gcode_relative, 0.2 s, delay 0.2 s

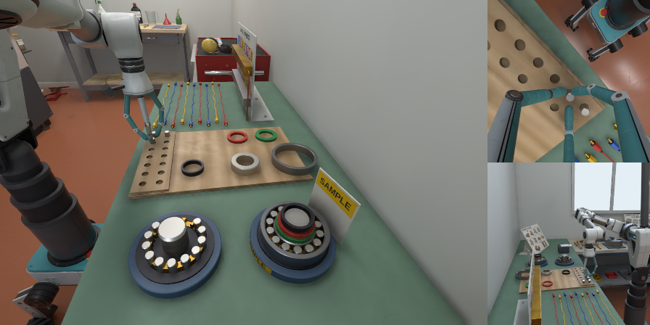R 397 53 897, -1 -1 -100, -41 91 0, 19, tips 0 -11 200, 9 6 199, -23 14 199. Base. Camera 658 -576 1270, 5 80 -60, 100 -4 3

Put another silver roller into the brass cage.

G91 G1 X0.0 Y0.0 Z0.0 A0.0 B0.0 C0.0 S19.6
